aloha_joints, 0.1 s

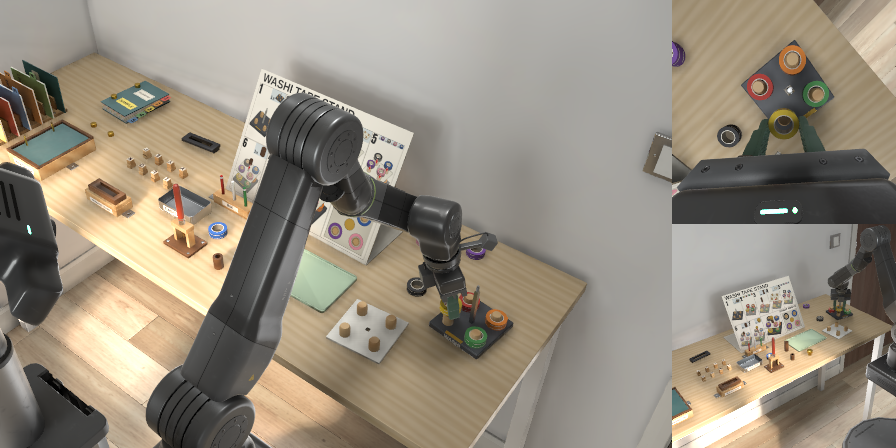R joints 2 43 89 -12 39 47, 593 -114 68, 16 -14 -98, -65 -76 0, 41. Torso joints 426. Base. Camera -324 -536 1126, 60 46 -66, 61 -79 1
[0.039, 0.749, 1.558, -0.210, 0.677, 0.818, 0.37, 0.426, 0.000, 0.000, 0.000]

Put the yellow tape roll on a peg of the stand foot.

[0.038, 0.759, 1.561, -0.214, 0.664, 0.823, 0.33, 0.426, 0.000, 0.000, 0.000]
